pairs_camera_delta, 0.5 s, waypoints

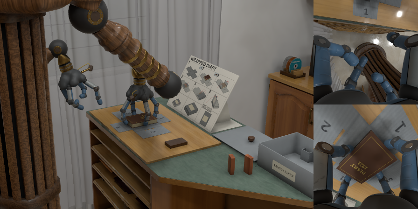R -82 69 2237, 0 93 36, -48 -31 82, 93, tips 0 -57 178, 75 0 179, 0 56 179, -77 0 179. L -337 9 2078, 33 90 29, 93 -26 -26, 71, tips 0 84 179, 34 0 132, 0 -7 176, -35 0 132. Base. Camera 902, 0 -93 -36

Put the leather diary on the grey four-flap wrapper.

R: position x=+0 y=+1 z=+1 rotation rx=+0.1 ry=+0.0 rz=+0.0 grip=+6 thumb thumb_x=+0 thumb_y=-4 thumb_z=+0 index index_x=+3 index_y=+0 index_z=+0 middle middle_x=+0 middle_y=+3 middle_z=+1 ring ring_x=-3 ring_y=+0 ring_z=+0 | L: position x=+0 y=+0 z=+0 rotation rx=+0.0 ry=+0.0 rz=+0.0 grip=+4 thumb thumb_x=+0 thumb_y=-1 thumb_z=+0 index index_x=+0 index_y=+0 index_z=+0 middle middle_x=+0 middle_y=-3 middle_z=+2 ring ring_x=+0 ring_y=+0 ring_z=+0 | base forward=+0 left=+0 turn_left=+0.0
